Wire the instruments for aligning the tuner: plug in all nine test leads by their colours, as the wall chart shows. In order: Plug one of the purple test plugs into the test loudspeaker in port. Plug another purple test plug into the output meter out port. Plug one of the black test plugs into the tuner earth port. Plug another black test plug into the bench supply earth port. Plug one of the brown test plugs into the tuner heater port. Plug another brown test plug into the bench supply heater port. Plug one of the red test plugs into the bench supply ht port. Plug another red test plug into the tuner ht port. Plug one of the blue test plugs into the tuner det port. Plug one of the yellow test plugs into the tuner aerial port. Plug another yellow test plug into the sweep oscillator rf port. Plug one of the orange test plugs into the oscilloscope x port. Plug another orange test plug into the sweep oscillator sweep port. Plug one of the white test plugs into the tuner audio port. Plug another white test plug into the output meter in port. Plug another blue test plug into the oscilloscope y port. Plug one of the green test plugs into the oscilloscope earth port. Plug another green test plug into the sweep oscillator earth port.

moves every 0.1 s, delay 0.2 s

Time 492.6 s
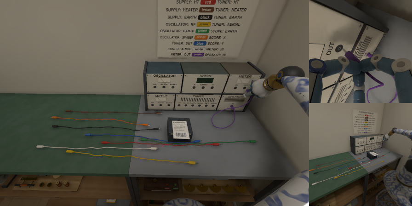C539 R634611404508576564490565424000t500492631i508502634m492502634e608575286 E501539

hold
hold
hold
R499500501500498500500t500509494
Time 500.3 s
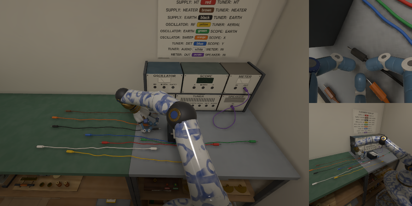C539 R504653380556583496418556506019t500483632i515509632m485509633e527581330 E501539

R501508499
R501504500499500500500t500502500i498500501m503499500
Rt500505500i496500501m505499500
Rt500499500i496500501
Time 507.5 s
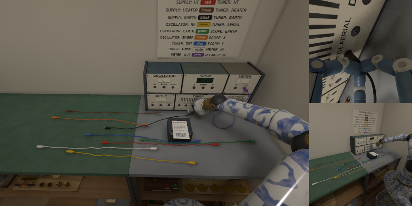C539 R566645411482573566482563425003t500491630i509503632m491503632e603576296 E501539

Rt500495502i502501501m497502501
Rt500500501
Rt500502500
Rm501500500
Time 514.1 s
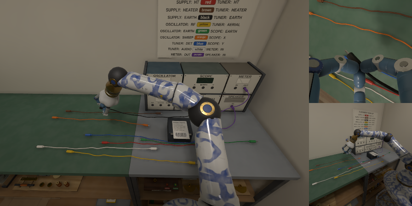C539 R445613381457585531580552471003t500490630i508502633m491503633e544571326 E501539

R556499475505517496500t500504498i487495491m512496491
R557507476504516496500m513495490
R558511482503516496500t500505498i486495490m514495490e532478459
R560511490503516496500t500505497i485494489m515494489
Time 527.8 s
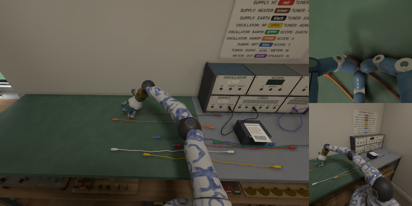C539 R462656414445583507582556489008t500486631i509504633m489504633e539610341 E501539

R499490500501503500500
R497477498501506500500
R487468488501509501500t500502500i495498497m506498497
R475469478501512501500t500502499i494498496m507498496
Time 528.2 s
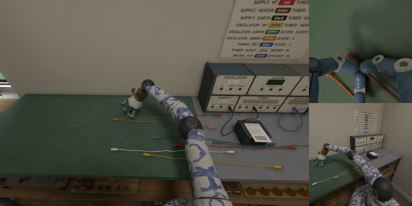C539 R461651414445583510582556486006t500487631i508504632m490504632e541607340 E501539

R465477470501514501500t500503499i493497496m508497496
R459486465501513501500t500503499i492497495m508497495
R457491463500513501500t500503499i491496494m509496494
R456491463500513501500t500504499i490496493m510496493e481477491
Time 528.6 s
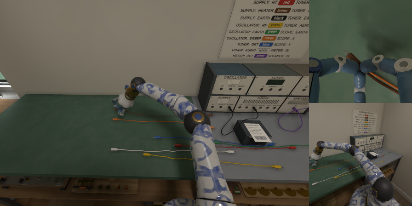C539 R447642402447582522577557472005t500489630i509503633m491504633e543594337 E501539

R457491464501513501500t500504499i489496493m511495493
R457491464501513501500t500503499i488496492m512496492
R458491465501513501500t500504498i487495491m513495491
R461491467500512501500t500505497i486495490
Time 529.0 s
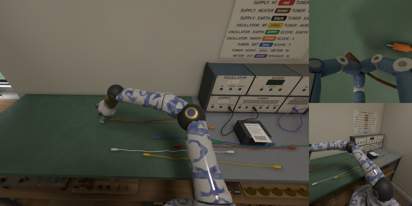C539 R429638387452581533569558458002t500491630i508502633m491502633e533584333 E501539

R469492474500509501500i485494489m514494490
R479494483501506501500t500506497m515494489
R490498491t500506496i484494487m516494488
R497499497500501500500t500507496i483493487m517493487
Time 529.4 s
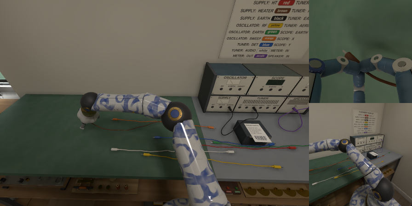C539 R415635376456580540562559449001t500491630i508501633m491502633e520578327 E501539

Rt500508495i482493486m517493486
Ri481492485m518493485
Rt500509494i480492484m519492484 B500499500
Ri480491483 B500491500
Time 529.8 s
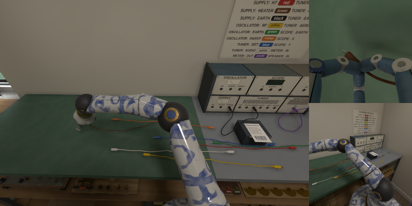C539 R414635375456580540562559448001t500492630i508502634m492502633e519578326 E501539

Rt500510493i479491482m520491483 B501479499
Ri478491481m521491482 B501471498
Rt500511492i478490480m521491481 B500473499
Rt500512491i477490479m522490479 B500484500
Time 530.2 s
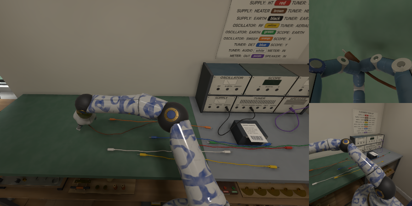C539 R414635375456580540562559448001t500492631i508501634m492502634e519578326 E501539

Ri477490478m523490479
Rt500513491i476489478m523490478
hold
hold
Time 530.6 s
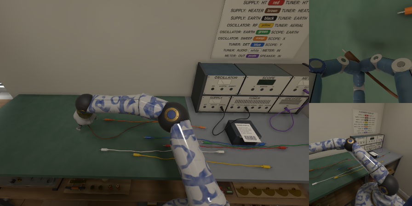C539 R414635375456580540562559448000t500492631i508501634m492502634e519578326 E501539

Rt500513490i476489477
hold
hold
R502484500500502501500m524489478
R506469500500505501500
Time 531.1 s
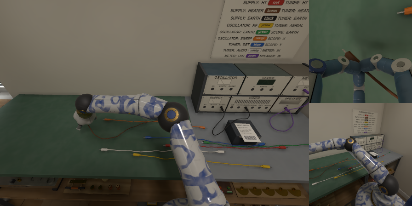C539 R414635375456580540562559448000t500492631i508502634m492502634e519578326 E501539

R521461501499507502500
R537463503499508503500i475489477m524489477
R552476504499508502500
R560491504499507502500
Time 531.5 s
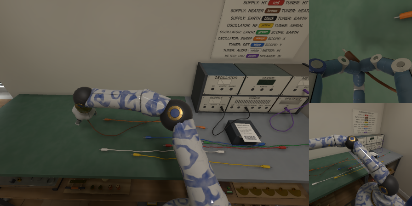C539 R421622376458580543556561443000t500492631i508501634m492502634e527570322 E501539

R564499505499507502500
R565501505499507501500e552485484
R564501505499506501500
R565501506499506501500
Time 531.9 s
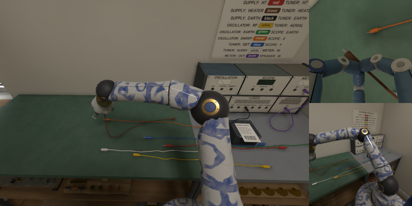C539 R446618378460578548547563437000t500492631i508501634m492502634e549560316 E501539

R565501505498506501500
R564502505498506501500
R564502506499506502500
R564501505499507502500
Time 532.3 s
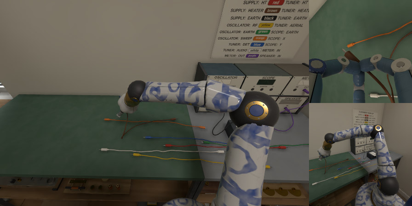C539 R474618380462578551539563433000t500492631i508502635m492502634e569557306 E501539

R565501505499507501500e543509478
R565501505499506501500e542513479
R565501506499506502500
R564501506499506502500
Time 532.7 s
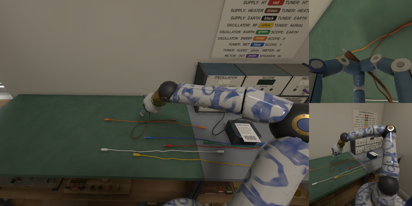C539 R502618382465577554530564429000t500492631i508502635m492502635e588560295 E501539

R564501506499507502500
R564500505499507502500
R563500505499507501500
R563501505499506501500
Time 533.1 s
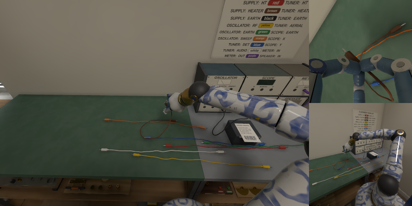C539 R530619385468576556521564426000t500492631i508502635m492502635e603567285 E501539

R563501506500506501500
R564500505500507502500
R563500505499507502500
R563500506499507501500
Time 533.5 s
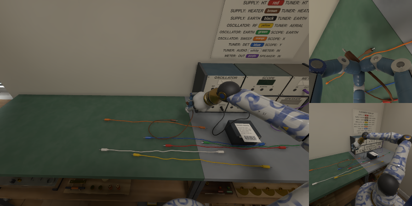C539 R558619387471576559513564424000t500492631i508502635m492502635e612576276 E501539

R563501506499507501500
R563500505500507501500
R564500505500507501500
R563500506500507501500
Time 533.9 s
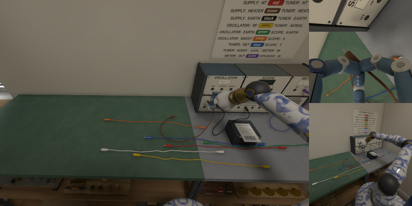C539 R586619389474575560503563422000t500492631i508502635m492502635e618584272 E501539

R562500506499507502500
R562501506499507502500
R561505507500507501500
R555511508500507501500
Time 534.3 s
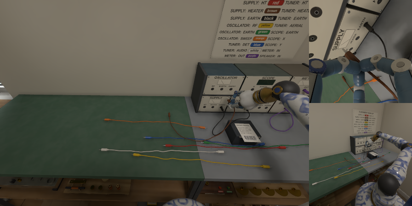C539 R614619391478575562493562422000t500492631i508502635m492502635e620590274 E501539

R541523511500507501500
R526535513500507501500
R512540514500507501500
R503540513500506500500
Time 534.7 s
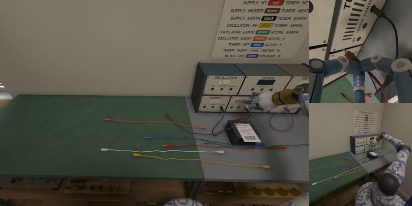C539 R635627395481575564484562423000t500492631i508502635m492502635e621598280 E501539

R499536511500504500500
R499528509500503500500
R499515505500502500500
hold
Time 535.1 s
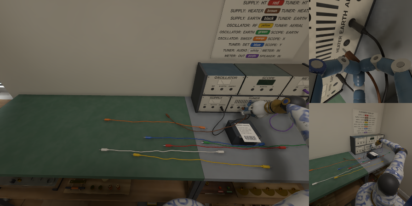C539 R637643400485575564478561424000t500492631i508502635m492502635e622604283 E501539

R500500500
hold
hold
R500499501501498500500
R500499502501496501500
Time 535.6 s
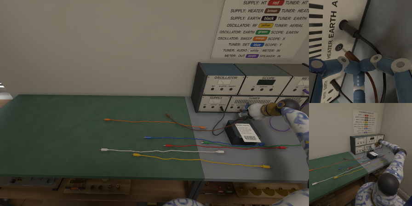C539 R637646401486575564477561424000t500492631i508502635m492502635e622604283 E501539

R500499503
R501499503500499500500
R500500504
R500500506
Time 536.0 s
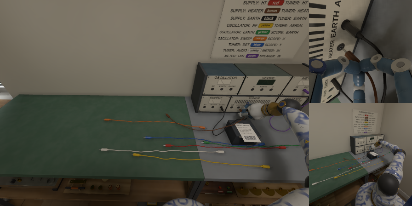C539 R637645402483575564479561424000t500492631i508502635m492502635e622606285 E501539

R500500507
R500500507
R500500508
R500500510i475488476
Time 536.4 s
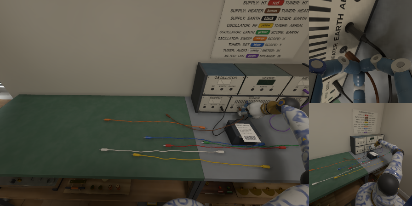C539 R637645404483575564480561423000t500492631i508502635m492502635e621606288 E501539

R500500511
R499500512t500513490
R499501511
hold
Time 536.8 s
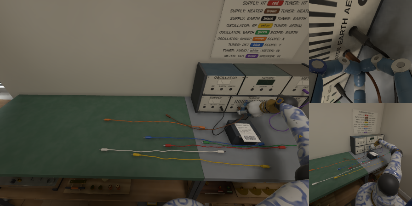C539 R637645407483575564480561423000t500493631i508503635m492503635e619606292 E501539

R499501504
R499501500m525486476
R499501499
hold
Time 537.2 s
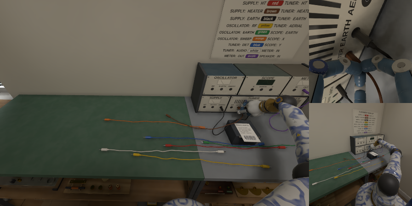C539 R637645407483575564480561423000t500494631i508503635m492504635e619606291 E501539

Rt500513489
hold
Ri476488476
Rt500508492i480490481m519491481
Rt500499498i494498492m506498492
Rt500491501i505505497m495504497
Rt500490502i507507498m493506498
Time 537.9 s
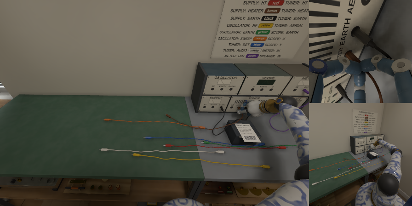C539 R637645406483575564480561424000t500493631i508503635m492503635e620606290 E501539

Ri508507499m492507499
Ri507506501m495504501
Ri505505501m498501501
Ri504505502m500500501
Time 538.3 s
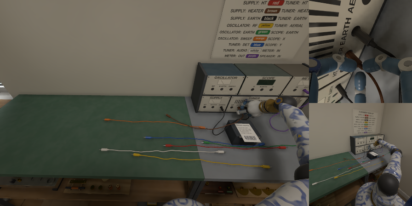C539 R637645407483575564480561424016t500483633i513507631m486508632e620606290 E501539

hold
R501499499
R501488494500499500500
R500475489500498499500
R499458487501494498500i501502502
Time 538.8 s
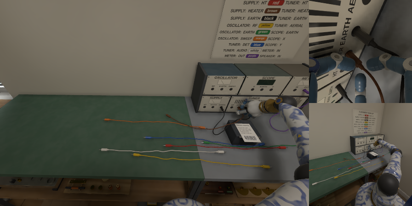C539 R637645406483575564480561423020t500482633i516509632m485509633e620605289 E501539

R496446488500490497500i498498501
R480449490500487496500i497497500
R461462492500486496500i497497499
R447481496500487496500e499489493
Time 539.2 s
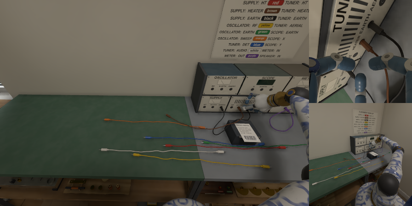C539 R635626401479575563491562422021t500482633i517511634m485509633e618596288 E501539

R439497500500489496500e501495493
R436504501500489497500
R435506501500489498500
R436507501500490498500
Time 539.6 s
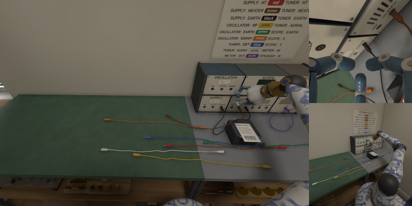C539 R612619399473577558509562422019t500482633i515509633m485509633e618592285 E501539

R435507502500490497500
R435506501500489497500
R435507501500489497500
R436506501500489497500
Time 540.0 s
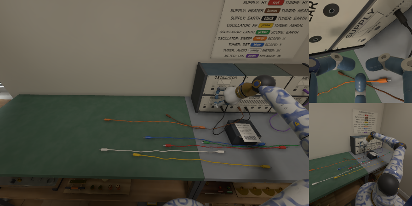C539 R584622400469578554523562425019t500482633i515509633m485509633e615588288 E501539

R436506501500490497500
R436506501500490498500
R437508501500490498500
R442516502500489497500
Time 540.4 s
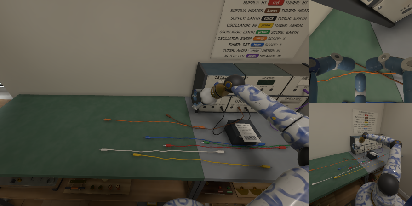C539 R556625400465580549538560429019t500482633i515509633m485509633e608584297 E501539

R450525501500489496500
R466538501500489497500e492517522
R482546500500490497500e500525516
R494543500501492498500
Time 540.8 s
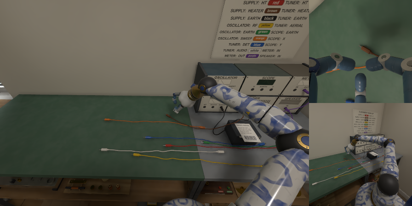C539 R532634401462582542552557436019t500482633i515509633m485509633e602587308 E501539

R498532500501494498500
R500518500
hold
hold
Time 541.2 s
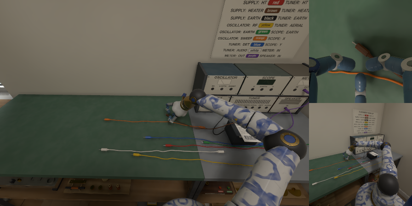C539 R529651401460583539560556443019t500482633i515509633m485509633e602594311 E501539

R501499500
hold
hold
R500505507499498500500
R500510514499497501500
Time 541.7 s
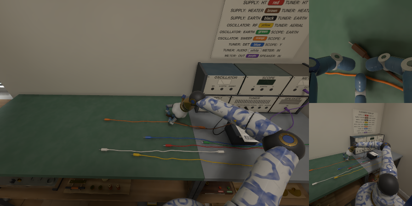C539 R529651401460583539560556443019t500482633i515509633m485509633e602594311 E501539

R499513512
R500512505500499500500
R500507501
R500505501m501500500
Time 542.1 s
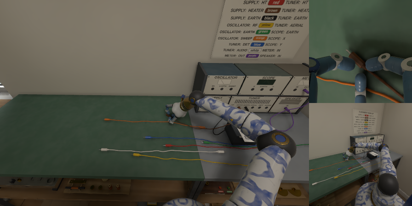C539 R529655405458583536562556444019t500482633i515509633m485509633e601599315 E501539

Rt500505499i496498500m504499500
hold
Rt500505500i496498500
Rt500499500i495498500m505499500
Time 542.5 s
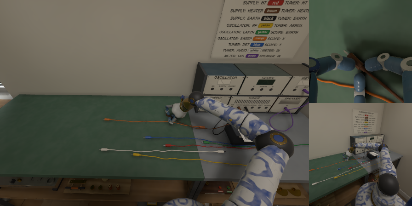C539 R529656405458583536562555444015t500485633i513507633m485507632e601599315 E501539

Ri496498500m505499500
Ri498499500m505499500
Ri500501500m505499500
Rm505499500
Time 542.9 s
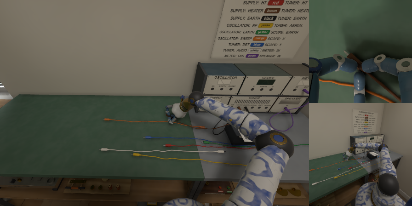C539 R529656405458583536562555444010t500485632i509505633m487505633e601599315 E501539

Rm506499500
Ri499500500m502501500
Rt500502499i496498498m504500497
Rt500504499i494497497m506499496
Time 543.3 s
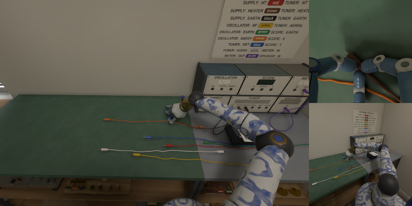C539 R529656405458583536562555444009t500485632i509505633m490503633e601599315 E501539

hold
Rt500503499
hold
Ri495497496
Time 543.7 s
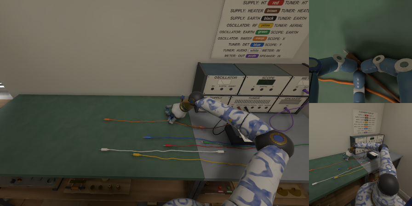C539 R529656405458583536562556444007t500486631i508505633m489503633e601599315 E501539

hold
R500495501501502499500
R500481501502504498500
R501462499503507496500t500502499i494498496m507499496
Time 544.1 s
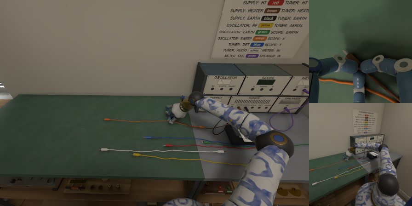C539 R529656405458583536562555444006t500487631i508504633m489503633e601598315 E501539

R504447495504511495500t500502499i493497496m507498496
R514447488505513494500t500503499i493497495m508497495
R529458479505513494500i492497494m509497494e505461463
R542470473504513494500t500503499i491496494m510497494e512469456
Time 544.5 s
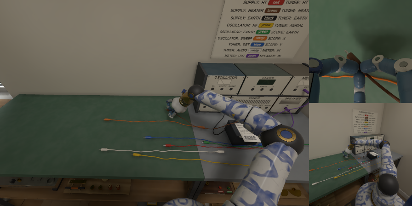C539 R531638404468583545557555439004t500488630i508503633m490503633e598581307 E501539

R550481472504513494500t500503499i490496493m510497493e514476452
R555488476504512494500i489496493m511496493
R559491484504512494500t500503499i488496492m512496492
R561491493503512494500t500504498i487495491m513496491
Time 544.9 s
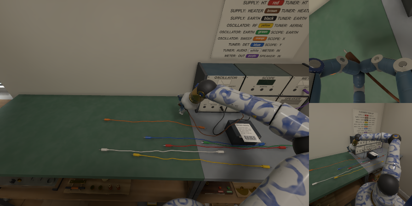C539 R550626393486581556550555433002t500491629i508502632m491502632e604570287 E501539

R561491501503512495500t500505497m514495490
R560494508504512494500i486494489
R558498511504513494500t500506497i485494489m515494489
R548510513504513494500i484494488m516494488e499500503
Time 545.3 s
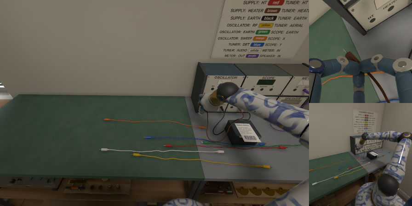C539 R577622391503579562541555428001t500491630i508502633m491502633e606567277 E501539

R533526514505513494500t500507496i483493487m516494487e497502512
R518537515505512494500t500508495i483493486m517493486e495503520
R506541513504510495500i482492485m518493485e496507526
R500539511503508496500t500509494i481492484m519492484e498511526
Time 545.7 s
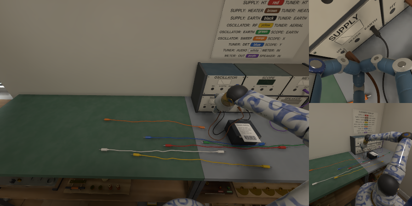C539 R596629397521574564532557424001t500492630i508502633m491502633e605568281 E501539

R499533509502506496500
R498523506502504497500t500510494i480491483m520491483
R498511503t500510493i479491482m521491482
hold
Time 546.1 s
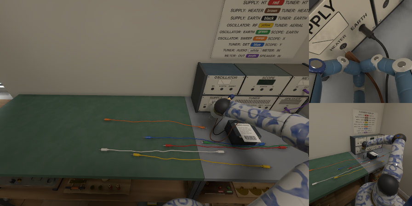C539 R597645401532570564527558423001t500492630i508502633m491502633e604573291 E501539

Rt500508494i482492485m518492485
hold
R500500501
R500499502500500501500
R500499504
